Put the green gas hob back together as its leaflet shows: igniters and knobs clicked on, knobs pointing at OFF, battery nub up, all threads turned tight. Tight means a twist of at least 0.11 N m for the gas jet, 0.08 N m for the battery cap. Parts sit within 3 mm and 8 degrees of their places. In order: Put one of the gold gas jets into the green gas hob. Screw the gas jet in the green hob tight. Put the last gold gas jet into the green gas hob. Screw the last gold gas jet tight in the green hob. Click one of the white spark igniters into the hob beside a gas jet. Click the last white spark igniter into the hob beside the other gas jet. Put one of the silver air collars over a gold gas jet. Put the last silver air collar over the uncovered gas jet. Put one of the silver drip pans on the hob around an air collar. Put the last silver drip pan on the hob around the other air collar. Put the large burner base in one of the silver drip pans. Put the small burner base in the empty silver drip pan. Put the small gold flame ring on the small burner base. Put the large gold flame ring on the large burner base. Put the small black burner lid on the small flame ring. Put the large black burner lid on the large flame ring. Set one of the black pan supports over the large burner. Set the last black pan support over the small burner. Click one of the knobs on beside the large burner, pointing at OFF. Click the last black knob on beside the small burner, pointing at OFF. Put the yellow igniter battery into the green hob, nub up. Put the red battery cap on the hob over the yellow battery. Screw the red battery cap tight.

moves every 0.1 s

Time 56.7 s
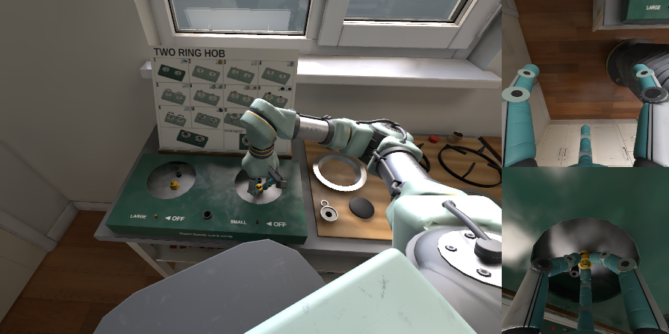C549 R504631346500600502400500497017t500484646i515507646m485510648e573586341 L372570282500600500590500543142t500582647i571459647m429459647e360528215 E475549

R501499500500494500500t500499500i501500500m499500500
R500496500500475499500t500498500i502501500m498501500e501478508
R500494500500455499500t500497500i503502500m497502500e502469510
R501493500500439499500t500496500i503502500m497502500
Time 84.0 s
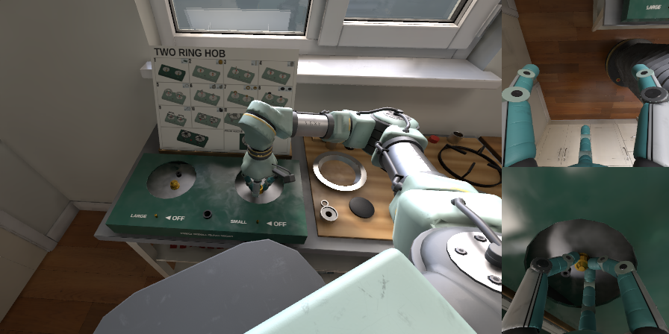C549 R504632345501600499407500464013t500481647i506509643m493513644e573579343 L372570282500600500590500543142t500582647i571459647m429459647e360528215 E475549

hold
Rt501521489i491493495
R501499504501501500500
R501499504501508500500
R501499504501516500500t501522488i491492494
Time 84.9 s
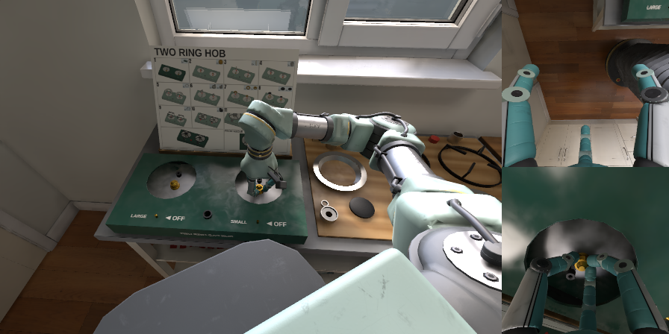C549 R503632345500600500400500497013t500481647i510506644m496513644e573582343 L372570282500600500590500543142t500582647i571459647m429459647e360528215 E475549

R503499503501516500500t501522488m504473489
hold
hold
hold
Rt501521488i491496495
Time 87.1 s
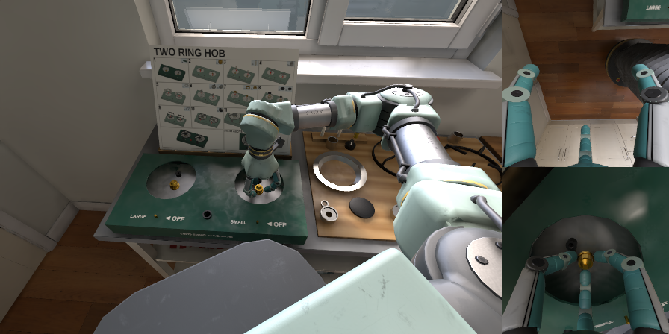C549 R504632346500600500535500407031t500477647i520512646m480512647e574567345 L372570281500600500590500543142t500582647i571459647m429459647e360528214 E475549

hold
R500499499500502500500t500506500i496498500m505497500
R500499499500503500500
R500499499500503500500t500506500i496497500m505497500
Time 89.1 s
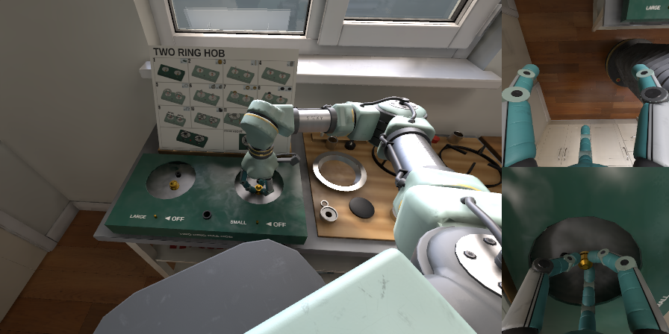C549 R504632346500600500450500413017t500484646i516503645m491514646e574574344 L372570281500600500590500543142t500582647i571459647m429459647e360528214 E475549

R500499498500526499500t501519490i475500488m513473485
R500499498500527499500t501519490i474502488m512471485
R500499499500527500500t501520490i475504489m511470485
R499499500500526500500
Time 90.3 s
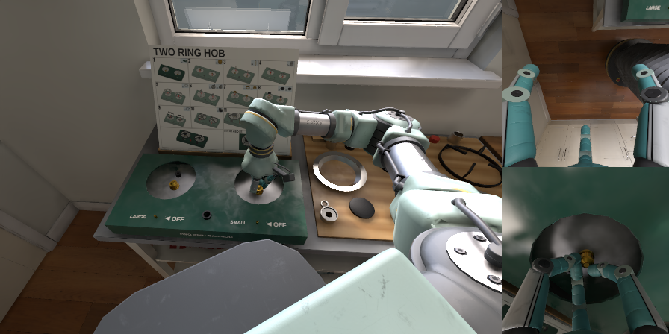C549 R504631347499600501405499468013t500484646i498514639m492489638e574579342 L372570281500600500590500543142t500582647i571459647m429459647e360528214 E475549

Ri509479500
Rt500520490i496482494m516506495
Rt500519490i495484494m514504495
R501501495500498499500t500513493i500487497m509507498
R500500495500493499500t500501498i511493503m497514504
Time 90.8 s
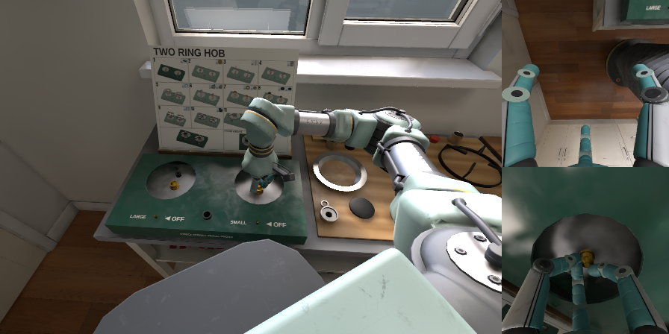C549 R504631347500600501405500468013t500484646i497515640m492490639e574579342 L372570281500600500590500543142t500582647i571459647m429459647e360528214 E475549

R500497495499476499500t500493500i520498506m488519507
R500494496499457500500t500492500i524499507m485521508
R501495495499442500500t500493501i525500508m486521507
R502497498500436500500t500497500i517500504m493512503
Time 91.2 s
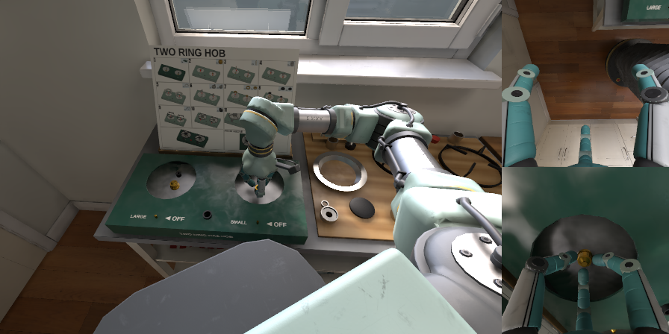C549 R504630346500600500427500431030t500477646i518513646m479509646e574575344 L372570281500600500590500543142t500582647i571459647m429459647e360528214 E475549

R501500500500435500500i504499501m500504501
R501501500500435500500t500501500i498498499m503499499
R501503500500436500500
R501503499500439500500
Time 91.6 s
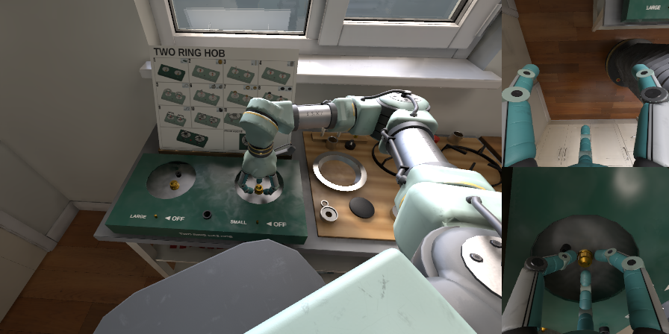C549 R504631346500600500499500400032t500477646i522512647m479513647e574569345 L372570282500600500590500543142t500582647i571459647m429459647e360528214 E475549

R501503499500458500500
R501501500500479500500i499500500
hold
hold
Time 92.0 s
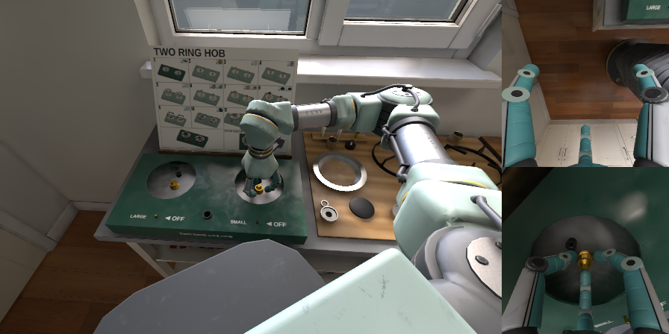C549 R504632346500600500536500407031t500477647i521512647m480512646e574567346 L372570282500600500590500543142t500582647i571459647m429459647e360528214 E475549

hold
R500499499500502501500t500504500i496498500m503498500
R500499499500503500500t500505500m504497500
R501499499500503500500t500505500i496498500
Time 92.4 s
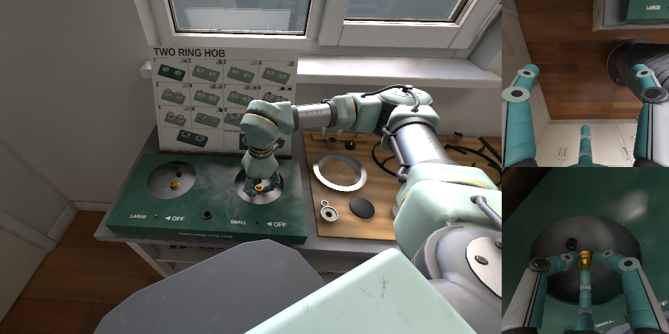C549 R504632346500600500534500406024t500481647i518510647m482510646e574567345 L372570281500600500590500543142t500582647i571459647m429459647e360528214 E475549

R501498499500503500500t500505500i496497500m504497500
R501498499500500500500t500500499i498499500m504498500
R501499499500498500500t500499499i500500499m504498500
R501499499500505500500t500502499i498499499m501500500
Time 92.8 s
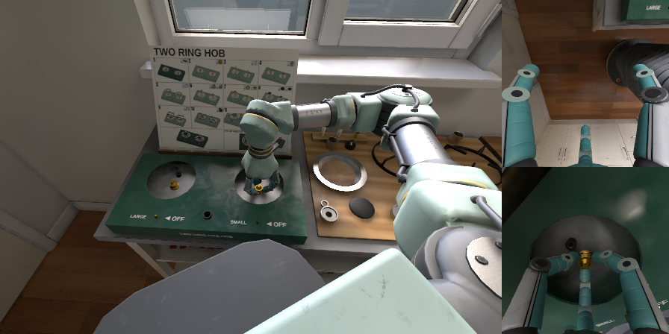C549 R504631346500600500534500406021t500481646i517510647m485508647e574567345 L372570281500600500590500543142t500582647i571459647m429459647e360528214 E475549

R501499500500515501500t500510497i489494495m508495496
R501499500500523500500t500515494i482490491m515491491
R501499499500525500500t500514494m515491491
R501499499500526500500i483490491m515490491
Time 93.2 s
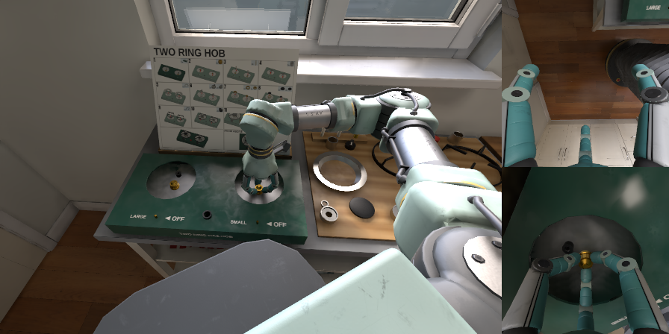C549 R504632346500600500508500400017t500483646i516508647m488509646e574569345 L372570281500600500590500543142t500582647i571459647m429459647e360528214 E475549

R501499499500526500500t500515493i480490489m515488490
R502499499500526500500t500517492i477490487m516486489
R502499499500526500500t500518490i474490485m516484487
R502499498500526500500m515483487
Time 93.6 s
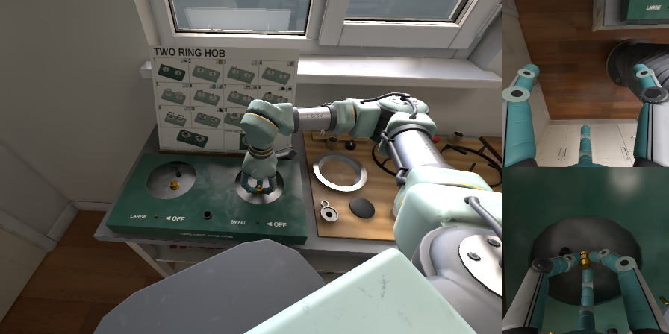C549 R504632346500600500476500403016t500483646i516504646m489511646e574571345 L372570281500600500590500543142t500582647i571459647m429459647e360528214 E475549

R501498499500526500500t500519490i475493486m515481487
R500498499500526500500i476495487m516479486
R500499499500526500500t500518491i476497487m515478486
R500499499500526500500i475499488m513476486
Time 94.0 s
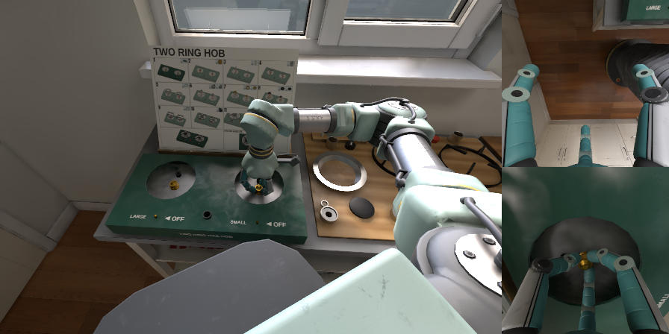C549 R504632346500600500447500415017t500483646i516502645m491514645e574574344 L372570281500600500590500543142t500582647i571459647m429459647e360528214 E475549

R500499499500526500500i474500487m512474486
R500499499500526500500i474502488m511472486
R499499500501526500500t501519490i476504489m511471485
R498499501501526500500t501519490i477506490m511470485
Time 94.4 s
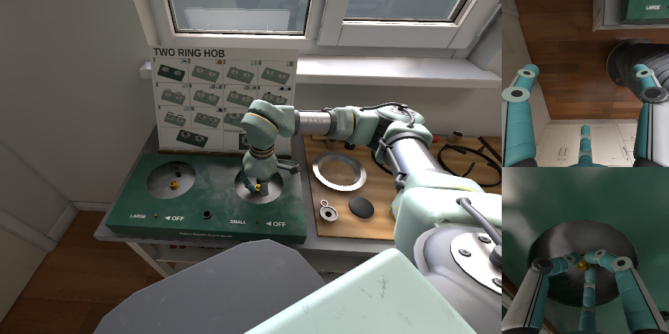C549 R504632346500600500423500436015t500483646i513500644m491515645e574576344 L372570282500600500590500543142t500582647i571459647m429459647e359528215 E475549

R498499502501526500500t501519490i478508491
R499499503501526500500
R499499504501524500500t501520490i483499491
R500498504501517500500t501520489i491492494m509471486
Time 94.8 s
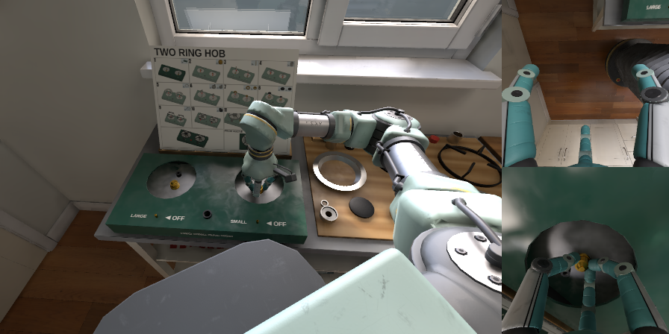C549 R504632345501600500407500463014t500482647i505511644m492513644e574579343 L372570282500600500590500543142t500582647i571459647m429459647e360528215 E475549

hold
Rt501521489i492492494
hold
R501498504
R501498504501502501500t501521489i492492494m507472487
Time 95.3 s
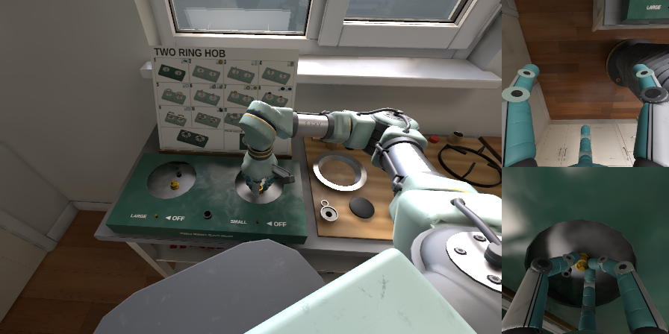C549 R504632345501600500406501467014t500482647i506510644m493513644e573580343 L372570282500600500590500543142t500582647i571459647m429459647e360528215 E475549

R501498504501509501500
R501498504501516501500
R501499504501522500500i492491494
R502499503501524500500
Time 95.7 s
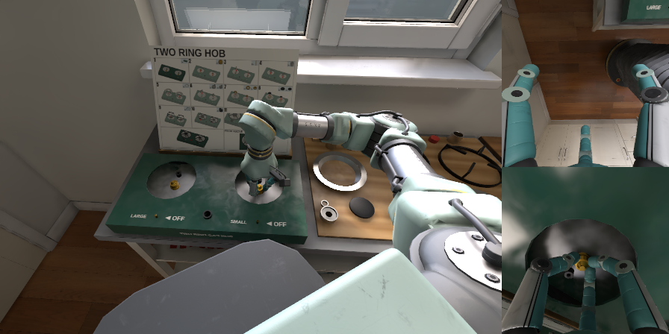C549 R503632345501600500401501486014t500481647i509508644m494513644e573581343 L372570282500600500590500543142t500582647i571459647m429459647e360528215 E475549

R502499503501525500500
R503498503501523501500t501522488m505473489
R503498503500516501500
hold
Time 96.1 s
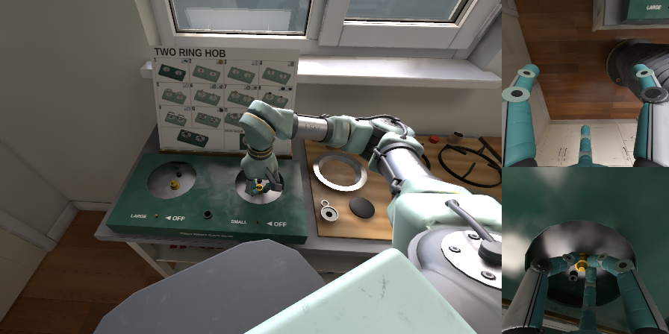C549 R503632345500600499400500510012t500482647i509506644m495513643e573583342 L372570282500600500590500543142t500582647i571459647m429459647e360528215 E475549

R503498504501503500500
Rt501522488i491494495m503473490
hold
Rt501517492i494496497m504480493
R503498504501499500500t500506498i498499499m502495498
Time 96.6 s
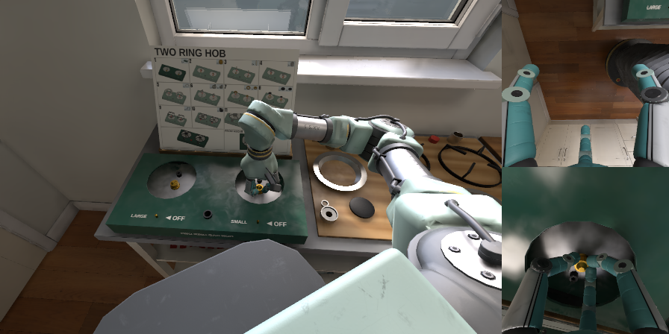C549 R503632345501600499401501511012t500482646i509506644m495513643e573584342 L372570282500600500590500543142t500582647i571459647m429459647e360528215 E475549

R503497504501494500500t500499500i501500500m499500500
R503494504501476501500t500498500i501501500m498500500
R502492504501456501500t500497499i502501499m496500500
R502493502500442501500t500496499i502501499m495500500
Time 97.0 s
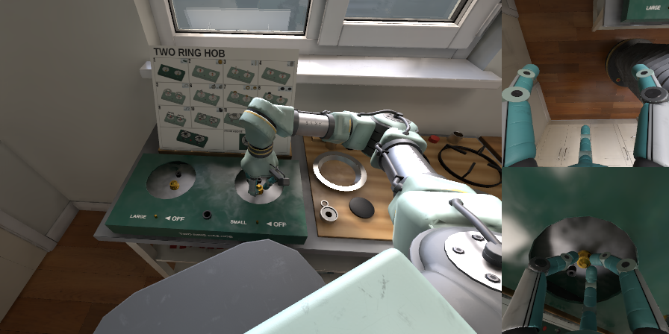C549 R503630346500600500402500478019t500479646i513509645m493515643e573581342 L372570282500600500590500543142t500582647i571459647m429459647e360528214 E475549

R502496500500436500500t500496500i505502500m490499502
R501498499500434500500t500498500i507503501m490498502
R501499499500434500500m491498502
R501500499500434500500i503501501m494498501
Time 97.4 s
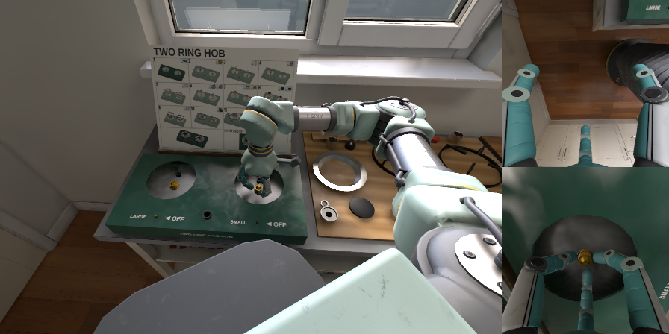C549 R504630346500600500449500414029t500476646i519511645m483513645e574573344 L372570281500600500590500543142t500582647i571459647m429459647e360528214 E475549

R501501499500435500500m497499501
R501502499500435500500i501500501m498499501
R501503499500439500500
R501503500500457500500
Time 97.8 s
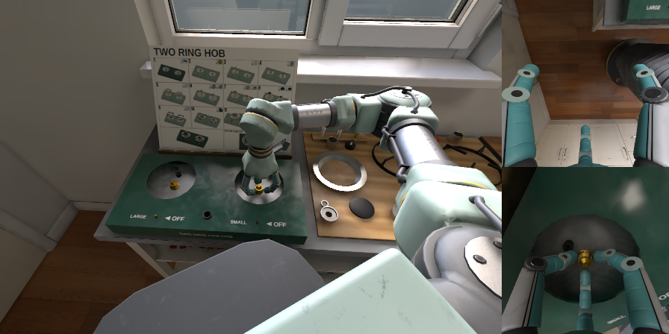C549 R504631346500600500524500403031t500477646i520512646m480512647e574568345 L372570281500600500590500543142t500582647i571459647m429459647e360528214 E475549

hold
R501500500500494501500
hold
hold
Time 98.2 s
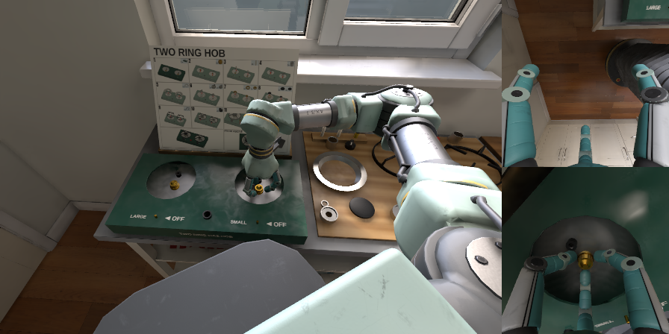C549 R504632346500600500535500406031t500477646i521512647m480512647e574567345 L372570281500600500590500543142t500582647i571459647m429459647e360528214 E475549

R500499499500502500500t500503501i496498500m504498500
R500499499500503500500t500504501
R500499499500504500500t500504500i496498500m504497500
Rt500506500i496497500m504497500
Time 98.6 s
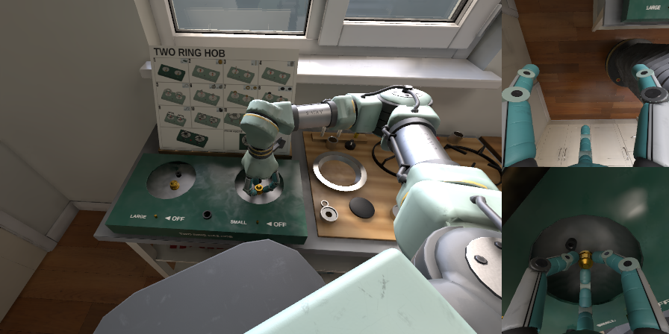C549 R504632346500600500532500405023t500481647i517510647m484509647e574567345 L372570281500600500590500543142t500582647i571459647m429459647e360528214 E475549

R501498499500500500500t500506500i499500500m504497500
R501499499500498500500t500501500m505498500
R501499499500505500500t500504498i494497498m505498498
R501499499500515500500t500511495i485491493m512493493
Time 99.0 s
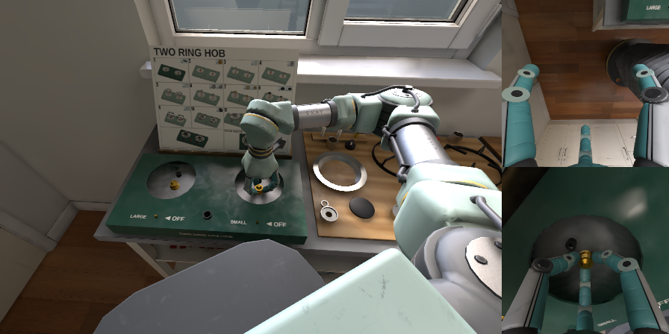C549 R504631346500600500529500404019t500482647i517510647m486508647e574567345 L372570281500600500590500543142t500582647i571459647m429459647e360528214 E475549

R501499499500523500500t500515493i481489490m516491490
R501499499500525500500i482490490
R501499499500526500500
R502499499500526500500t500515492i480490488m515488490
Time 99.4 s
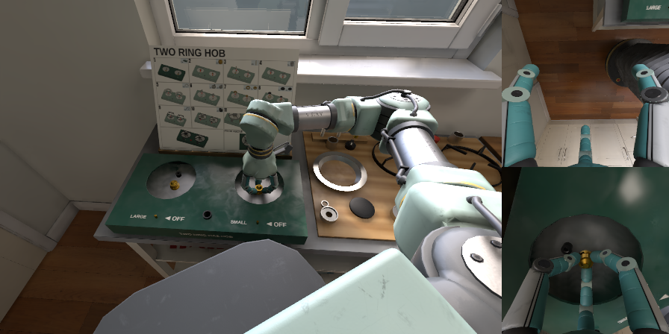C549 R503632346500600500498500400017t500483647i517507647m489510646e574569345 L372570281500600500590500543142t500582647i571459647m429459647e360528214 E475549

R502498499500526500500t500517491i477490487m516486488
R502498499500526500500t500519490i474490485m517484487
R502498498500526500500i474492485m516482487
R501498499500526500500i475494486m516481486
